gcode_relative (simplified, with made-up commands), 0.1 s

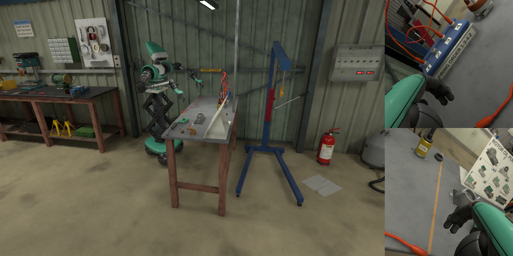R 443 -293 963, 4 -4 -100, 98 -21 4, 46, tips 15 16 124, 23 78 126, 6 77 126, -10 40 66, -22 39 59. L 449 343 964, 11 16 -98, -98 15 -9, 47, tips 15 -16 125, 23 -78 125, 7 -78 126, -10 -40 66, -21 -39 59. Base. Camera 1364 -2312 1574, -34 85 -39, 93 35 -4

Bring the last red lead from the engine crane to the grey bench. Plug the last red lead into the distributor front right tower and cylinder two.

T1 G91 G1 X0.5 Y-0.4 Z-10.7 A0.0 B0.0 C0.0 S46.3
T2 G91 G1 X0.4 Y0.0 Z-10.4 A0.0 B0.0 C0.0 S47.1
